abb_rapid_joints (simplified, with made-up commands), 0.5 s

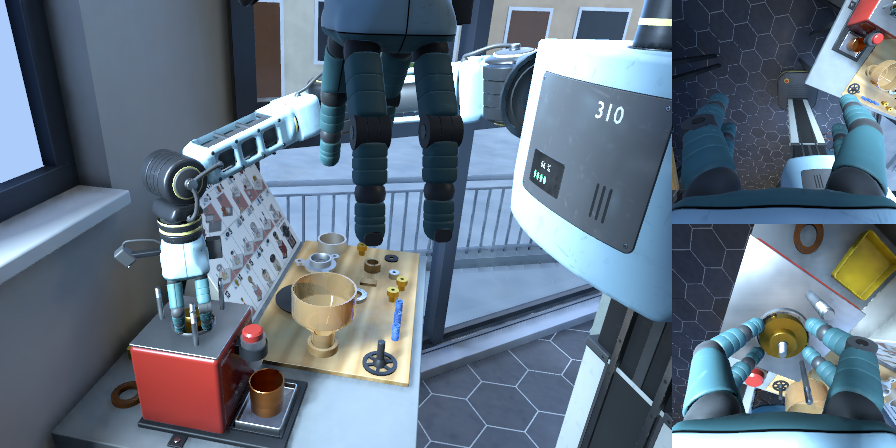R joints 80 33 -95 71 -94 78 -61, 561 -204 169, -1 0 -100, 16 -99 0, 41, tips 19 -27 130, 19 30 130, -19 29 131, -19 -31 131. L joints 142 43 -109 107 -50 97 -29, 383 152 506, 0 0 -100, 0 -100 0, 112, tips 19 66 131, 19 -66 131, -19 -66 131, -19 66 131. Torso joints 785. Base. Camera 460 435 605, -17 -89 -42, -99 17 3
T_ROB_R: MoveAbsJ [80.3,33.3,-95.4,70.5,-94.0,77.8,-61.1], v10, fine, tool0;
T_ROB_R: g_MoveTo 40.8;
T_ROB_R: Set_thumb [19.3,-27.4,129.6];
T_ROB_R: Set_index [18.6,29.6,130.4];
T_ROB_R: Set_middle [-18.6,29.3,130.5];
T_ROB_R: Set_ring [-18.6,-31.4,130.8];
T_ROB_L: MoveAbsJ [141.9,42.7,-108.7,106.9,-49.6,97.2,-29.4], v10, fine, tool0;
T_ROB_L: g_MoveTo 111.7;
T_ROB_L: Set_thumb [18.6,66.1,131.0];
T_ROB_L: Set_index [18.6,-66.1,131.1];
T_ROB_L: Set_middle [-18.6,-66.1,131.1];
T_ROB_L: Set_ring [-18.6,66.1,131.0];
Set_torso [785.3];
Set_base [0.0,0.0,0.0];

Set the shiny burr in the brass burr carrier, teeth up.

T_ROB_R: MoveAbsJ [83.5,34.7,-94.1,73.2,-92.7,81.7,-60.3], v30, fine, tool0;
T_ROB_R: g_MoveTo 43.6;
T_ROB_R: Set_thumb [19.1,-29.7,130.6];
T_ROB_R: Set_index [18.6,30.7,130.3];
T_ROB_R: Set_middle [-18.6,30.4,130.5];
T_ROB_R: Set_ring [-18.6,-30.1,130.8];
Set_base [-0.1,0.0,0.0];
